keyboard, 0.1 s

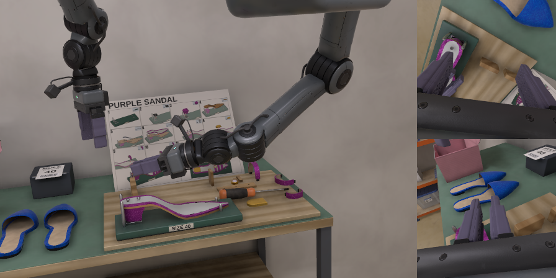R -200 349 1087, -97 23 12, 12 -1 99, 16. L -303 267 1095, 0 100 0, -52 0 85, 94. Base. Camera 504, -2 25 97, 100 7 0

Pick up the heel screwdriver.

R> d19 f6 w8 q1 l5 z40 L> d11 r8 s4 q7 x29
